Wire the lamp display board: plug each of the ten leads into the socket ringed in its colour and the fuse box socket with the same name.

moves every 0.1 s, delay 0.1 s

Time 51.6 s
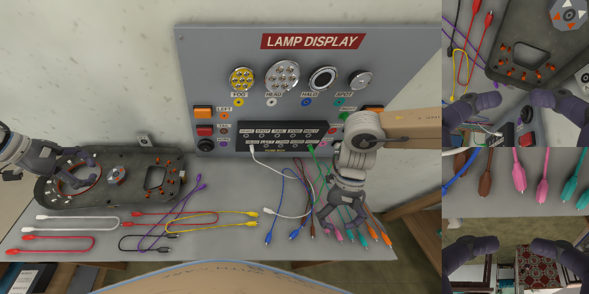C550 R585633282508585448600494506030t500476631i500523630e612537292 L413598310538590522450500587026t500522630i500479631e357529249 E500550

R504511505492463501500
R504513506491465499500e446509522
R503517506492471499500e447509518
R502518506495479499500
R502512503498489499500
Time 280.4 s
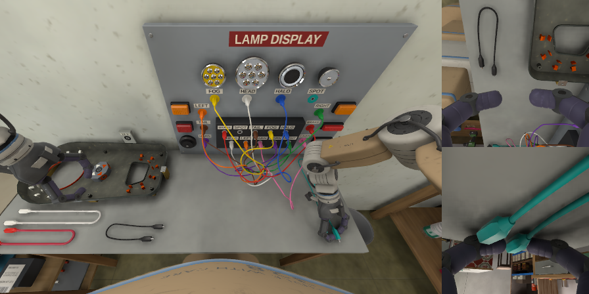C550 R595654281531575441588500547019t500483630i500518630e589555301 L411600301529596504487500599026t500522630i500479631e360529256 E500550

Rt500502500i500495500
Rt500498500i500499500
Rt500505497i500490495
Rt500512492i500480487
Rt500517489i500475482
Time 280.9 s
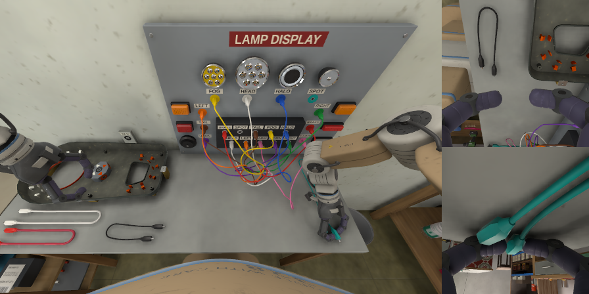C550 R595655282531575442588500547013t500484629i500514629e589555301 L411600302529596504487500599026t500522630i500479631e360528256 E500550

Ri500478485
Rt500518490i500477485
hold
Ri500476485
Ri500476484
R500495498501502500500
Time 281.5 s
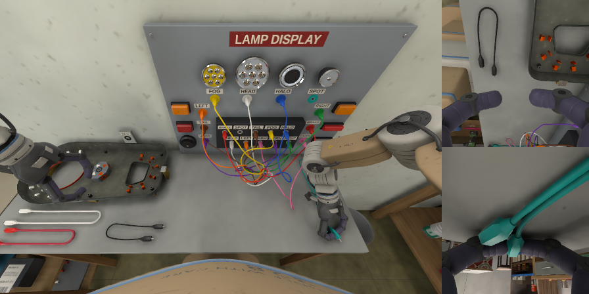C550 R595655282531575442588500547009t500486628i500512628e589555301 L411600301529596504487500599026t500522630i500479631e360528256 E500550

R496483495501504500500
R488470492502508501500t500516490i500477485
R476462491504514502500t500512492i500481489
R467460493505521502500t500514490i500478486
R461462496506526502500t500516489i500476484
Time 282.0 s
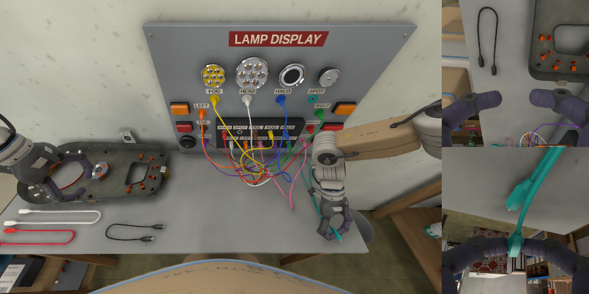C550 R587643279521579442594500534009t500486629i500512629e596546299 L411600301529596504487500599026t500522630i500479631e359529256 E500550

R459466499506529501500t500517488i500475482
R459470501505531501500
R459472503505532500500
R460474505506533500500i500475483
R461475506505534499500
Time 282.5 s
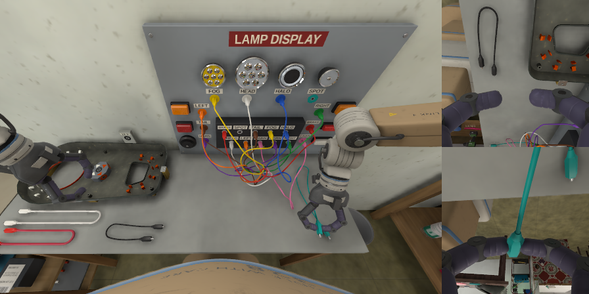C550 R565627280491585448598500482009t500486629i500512629e609538294 L411600301529596504487500599026t500522630i500479631e359528256 E500550

R462477508504535499500
R463477510504536498500
R465478511503537498500e508494494
R467479512503537498500t500514490i500479486
R469481514502536498500t500513491i500480488
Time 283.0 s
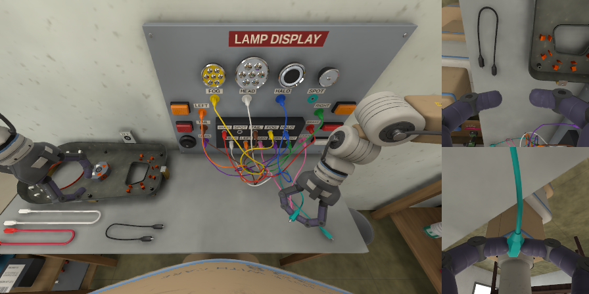C550 R545616286467589469569500428009t500486629i500512629e615535289 L411600301529596504487500599026t500522630i500479631e359528256 E500550

R471481516501537498500t500511493i500484491
R473482517501538498500t500507496i500489495
R474483518501538499500
R476484520501538500500
R479484521500538500500e481486512
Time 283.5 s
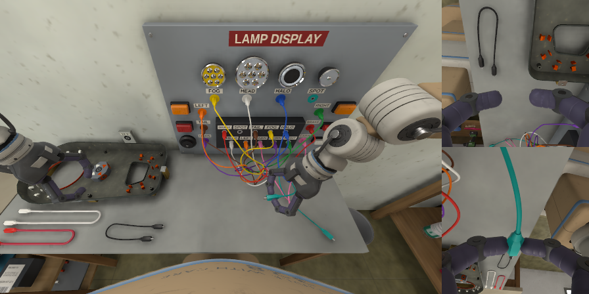C550 R530607296459591495512500401010t500486629i500512630e612532291 L411599301529596504487500599026t500522630i500479631e360528256 E500550

R481485522500539500500t500509494i500488493
R484487523500538501500
R486489525501537501500t500511493i500485491
R489490526501536502500t500509494i500488493
R491492525502534502500t500510493i500485491
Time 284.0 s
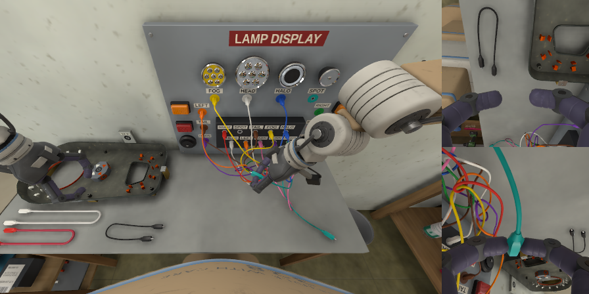C550 R521601309464591522448500415009t500486629i500512630e600525298 L411599301529596504487500599026t500522630i500479631e360528256 E500550

R493493526502533502500t500508495i500489494
R495495526503531502500i500488493e466486507
R496498526503529502500t500511493i500485491e465482504
R498500525503527502500t500509494i500488493e468486503
R499502526503525501500e468489502
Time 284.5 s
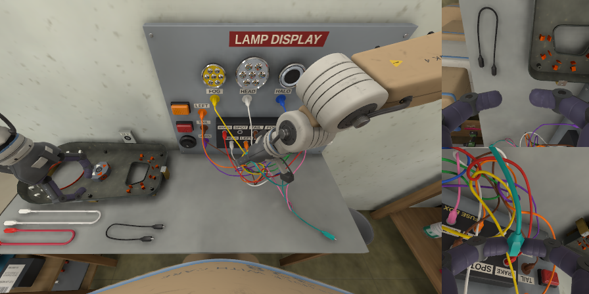C550 R518599324479588542411500455009t500486629i500512630e583518302 L411600301529596504487500599026t500522630i500479631e360528256 E500550

R500505526504522501500e470493501
R500508526504520501500t500510494i500486492
R500511526504519501500t500511492i500484490
R499515526503516501500t500513491i500481488
R497519524503511500500t500515490i500479486
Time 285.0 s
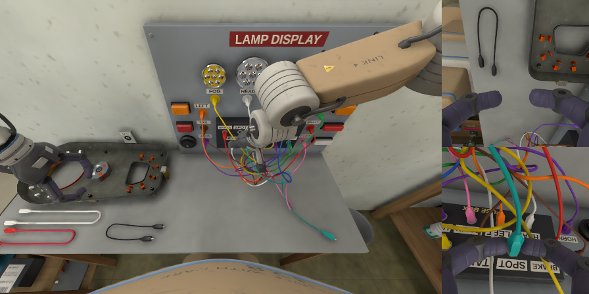C550 R518603339495586552400500491009t500486629i500512630e569517303 L411600301529596504487500599026t500522630i500479631e360528256 E500550

R496520520502507500500t500518488i500474481
R496518515502504500500i500473480
R498513509t500518488
Rt500517489i500474482
R501501499t500514491i500478486
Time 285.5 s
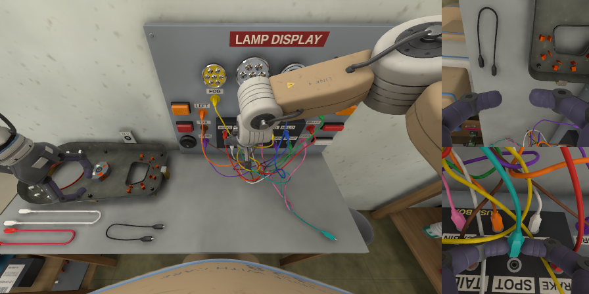C550 R516612347501584554400500500009t500487629i500512630e562525304 L412600301529596504487500599026t500522630i500479631e360528256 E500550

Rt500511494i500483491
Rt500509496i500486493
R501499499t500509495
R501498501498499500500
R501495507494495500500
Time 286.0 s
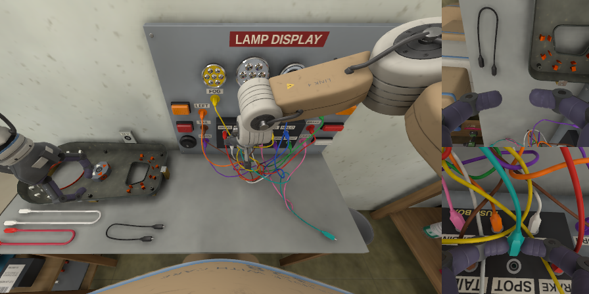C550 R516612347500584554400500500009t500486630i500512630e562526304 L412600301529596504487500599026t500522630i500479631e360528256 E500550

R501494512493493500500
R501494512495494501500
R500496510
R500497507499499500500
R500498504
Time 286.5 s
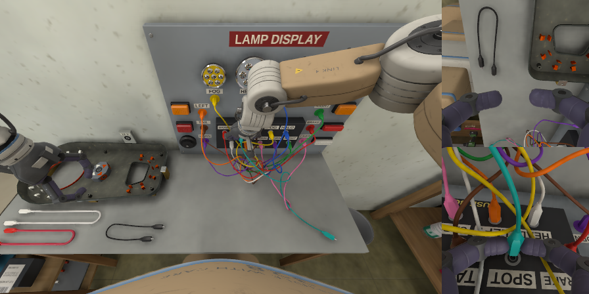C550 R516611353496588547400500492009t500486630i500512630e564525304 L411600301529596504487500599026t500522630i500479631e360528256 E500550

R501498502
R502499501
R502499501
R501499501t500510494i500484491
R501499502t500512493i500481489
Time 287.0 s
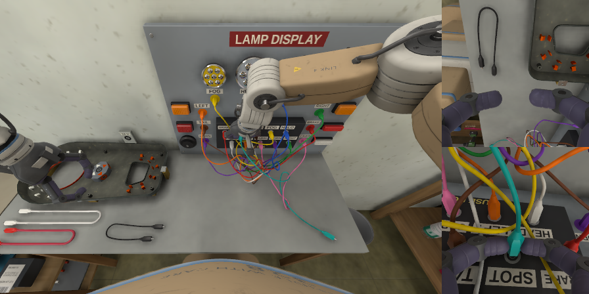C550 R516611354496589546400500492009t500486630i500512630e564525305 L411600301529596504487500599026t500522630i500479631e360528256 E500550

R501499504t500514491i500479486
R501498506t500516490i500476484
R502498508t500517488i500474481
R502498509t500519487i500472479
R501497510
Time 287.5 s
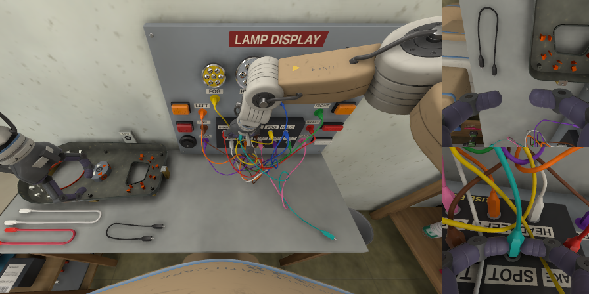C550 R516611356496589546400500492009t500486630i500512630e563526305 L411600302529596504487500599026t500522630i500479631e360528257 E500550

R501497511
R501497511
hold
hold
hold
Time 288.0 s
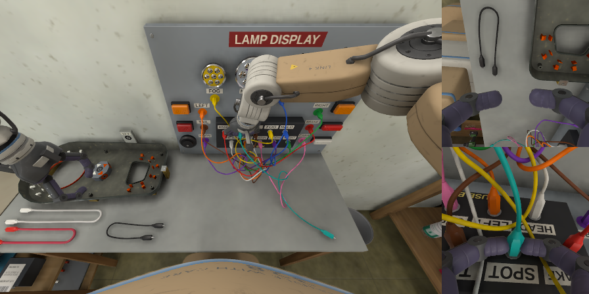C550 R516611358496589545400500492009t500486630i500512630e562526306 L411600302529596504487500599026t500522630i500479631e360528258 E500550

R501498505
R501499501e499495499
R501499498500500500500e499495499
R501500496499500500500
hold
hold
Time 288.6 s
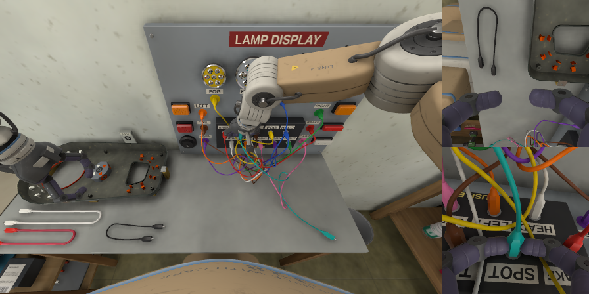C550 R516611356496589546400500492009t500486630i500512630e563525304 L411600302529596504487500599026t500522630i500479631e360528257 E500550

hold
R501499498i500473480
R501499499t500514491i500479486
Rt500503497i500494496
Rt500495500i500505500
Rt500494501i500507501
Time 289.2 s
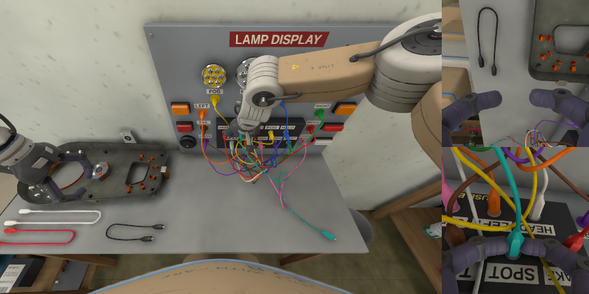C550 R516611356496589545400500492009t500486630i500512630e563525304 L411600301529596504487500599026t500522630i500479631e360528256 E500550

R501499499t500495500i500508501
R501493496t500497500i500507501
R501487492i500505501
R502483487499498500500
R502484483498495500500t500497500i500504500
